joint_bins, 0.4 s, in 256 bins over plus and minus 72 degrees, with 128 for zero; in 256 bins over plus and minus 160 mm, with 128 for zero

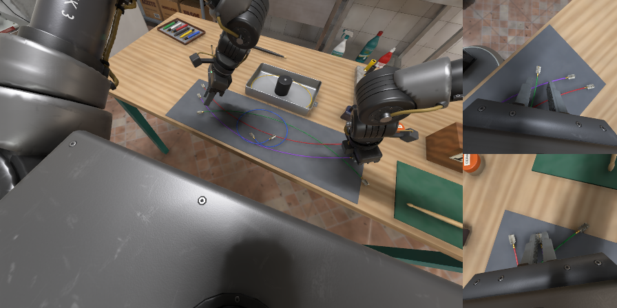R joints 115 13 -134 121 -73 -4 76, 480 -278 18, 19 -43 -88, -92 -40 0, 11. L joints 120 10 -137 102 -74 30 103, 480 274 72, -21 42 -88, 89 46 1, 30. Torso joints 614. Base. Camera 109 24 486, 42 17 -89, 38 -92 0

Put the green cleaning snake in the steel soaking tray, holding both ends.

139 128 132 133 126 142 134 1 128 127 128 127 128 128 128 69 128 128 128 128
